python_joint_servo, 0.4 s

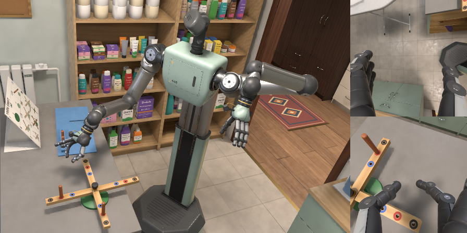R joints 10 16 -3 100 -24 -67 125, 653 -289 1006, 64 -6 -76, -7 -100 2, 28, tips 0 -24 145, 23 102 129, 0 22 146, -23 103 129. L joints 39 111 2 144 -84 24 -168, 360 392 1350, 42 3 -91, -59 -75 -29, 126, tips 0 76 145, 23 -74 147, 0 -74 147, -23 -74 147. Torso joints 916. Base. Camera 1455 697 2151, -73 -39 -56, -55 82 14
right.servo_j([0.175, 0.280, -0.045, 1.749, -0.419, -1.175, 2.180])
right.gripper.move(0.028)
right.move_thumb(0.000, -0.024, 0.145)
right.move_index(0.023, 0.102, 0.129)
right.move_middle(0.000, 0.022, 0.146)
right.move_ring(-0.023, 0.103, 0.129)
left.servo_j([0.686, 1.933, 0.032, 2.511, -1.468, 0.425, -2.938])
left.gripper.move(0.126)
left.move_thumb(0.000, 0.076, 0.145)
left.move_index(0.023, -0.074, 0.147)
left.move_middle(0.000, -0.074, 0.147)
left.move_ring(-0.023, -0.074, 0.147)
torso.move(0.916)
base.move(0.000, 0.000, 0.000)

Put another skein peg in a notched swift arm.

right.servo_j([-0.070, 0.293, 0.173, 1.974, -0.479, -1.207, 2.233])
right.move_index(0.023, 0.103, 0.129)
left.servo_j([0.683, 1.933, 0.035, 2.511, -1.466, 0.423, -2.937])
